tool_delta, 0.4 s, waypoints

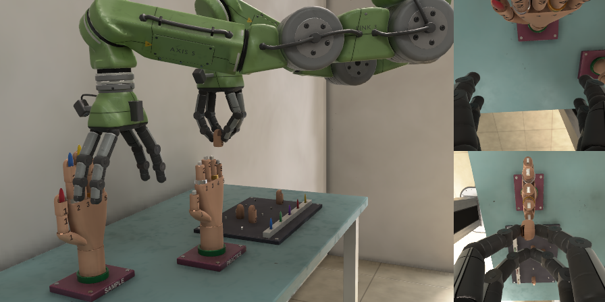R -15 134 1023, 0 100 0, -88 0 47, 13, tips 19 -16 146, 18 13 146, -18 6 146, -18 -5 146. L -175 178 782, 1 100 0, 54 0 84, 126, tips 18 74 147, 18 -74 147, -18 -74 147, -18 74 147. Base. Camera 1185, -1 16 99, 100 3 0

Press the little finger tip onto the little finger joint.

R504502524502499500487t500529484i500461474m500463472r500537472 L500500500 B500500500
